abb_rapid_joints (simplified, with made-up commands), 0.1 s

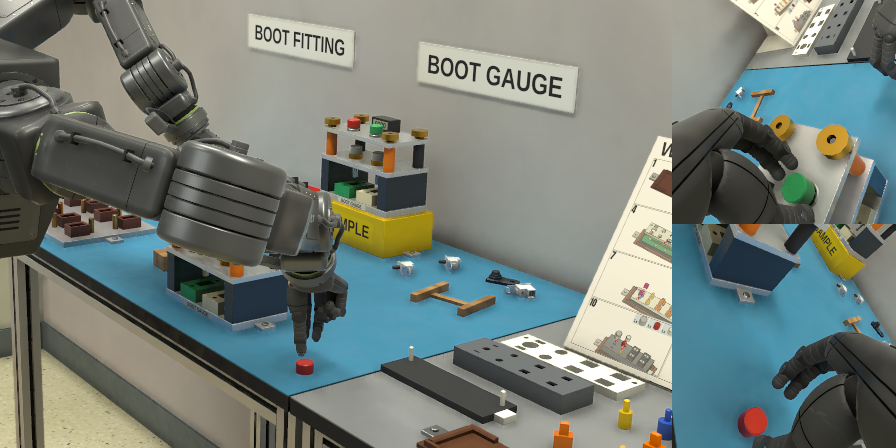R joints 106 84 -127 132 71 -37 9, 392 -245 44, 0 0 -100, 72 69 0, 38, tips 12 14 104, 20 65 105, 6 65 106, -8 34 55, -18 33 50. L joints 120 24 -116 131 63 -54 93, 397 -22 149, -3 -5 -100, -88 48 1, 29, tips 13 -19 105, 20 -60 105, 5 -60 105, -8 -33 54, -18 -33 49. Torso joints 652. Base. Camera -308 -1333 549, 54 80 -27, 83 -55 4
T_ROB_R: MoveAbsJ [105.8,84.2,-126.7,132.3,70.7,-36.6,9.2], v10, fine, tool0;
T_ROB_R: g_MoveTo 38.1;
T_ROB_R: Set_thumb [11.9,14.1,104.0];
T_ROB_R: Set_index [20.3,64.7,105.3];
T_ROB_R: Set_middle [5.6,64.9,105.6];
T_ROB_R: Set_ring [-8.4,33.7,55.2];
T_ROB_R: Set_little [-17.7,32.9,50.0];
T_ROB_L: MoveAbsJ [120.5,23.7,-115.6,131.0,62.8,-54.0,92.6], v10, fine, tool0;
T_ROB_L: g_MoveTo 28.6;
T_ROB_L: Set_thumb [13.0,-18.5,104.7];
T_ROB_L: Set_index [20.1,-59.7,105.4];
T_ROB_L: Set_middle [5.1,-59.7,104.9];
T_ROB_L: Set_ring [-8.1,-33.1,54.3];
T_ROB_L: Set_little [-18.3,-33.1,49.4];
Set_torso [652.2];
Set_base [0.0,0.0,0.0];

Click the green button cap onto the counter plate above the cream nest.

T_ROB_R: g_MoveTo 38.7;
T_ROB_R: Set_thumb [11.5,13.6,104.3];
T_ROB_R: Set_index [20.3,64.6,105.3];
T_ROB_R: Set_middle [5.2,65.6,105.5];
T_ROB_R: Set_little [-17.5,32.8,50.1];
T_ROB_L: MoveAbsJ [120.7,23.8,-115.4,131.0,63.2,-54.1,92.4], v10, fine, tool0;
T_ROB_L: g_MoveTo 28.8;
T_ROB_L: Set_thumb [13.1,-18.6,104.7];
T_ROB_L: Set_index [20.0,-60.1,105.4];
T_ROB_L: Set_middle [5.1,-59.8,104.9];
T_ROB_L: Set_ring [-8.8,-33.8,55.9];
T_ROB_L: Set_little [-18.2,-32.6,48.9];
Set_base [0.2,0.0,0.0];
